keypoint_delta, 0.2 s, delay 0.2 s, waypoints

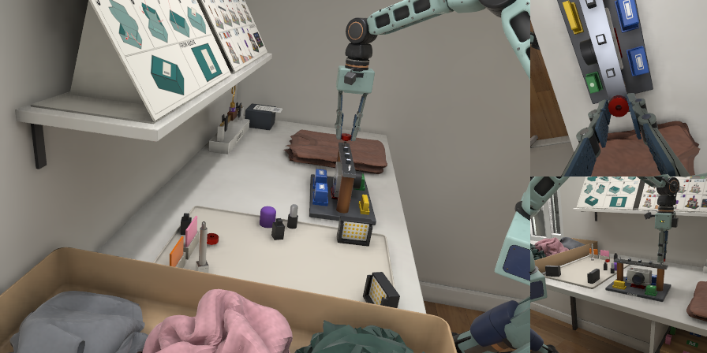R 267 358 1244, 1 100 -1, -100 1 10, 28. Base. Camera 530, 3 38 92, 100 -9 0

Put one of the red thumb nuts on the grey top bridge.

R502506499486500503506498501 B500501500
